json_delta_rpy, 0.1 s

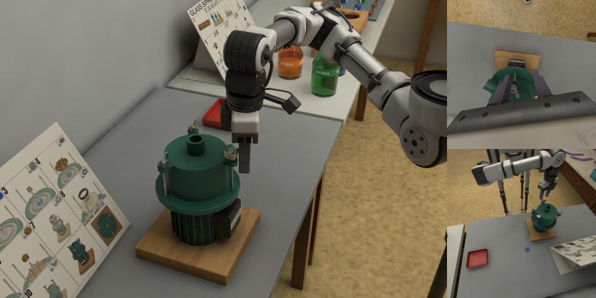R 573 155 271, 0 0 -100, -35 94 0, 43. Base. Camera 296 898 845, 33 -75 -57, -92 -39 -1

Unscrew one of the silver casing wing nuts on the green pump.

{"arm": {"position": {"x": 9.1, "y": -0.6, "z": 0.1}, "grip": 0.40}}
